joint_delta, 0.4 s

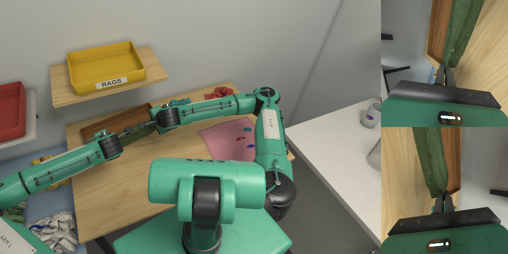R joints 88 43 -89 118 44 -75 -15, 645 -146 121, 71 6 -70, 70 7 71, 4. L joints 95 30 -98 115 45 -84 4, 637 80 120, 72 5 -69, -69 -5 -72, 4. Torso joints 621. Base. Camera -78 113 921, 57 -36 -74, -53 -85 1

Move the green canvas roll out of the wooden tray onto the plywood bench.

R514536506517615548373496 L503465526552593374626499 T497 B500500500
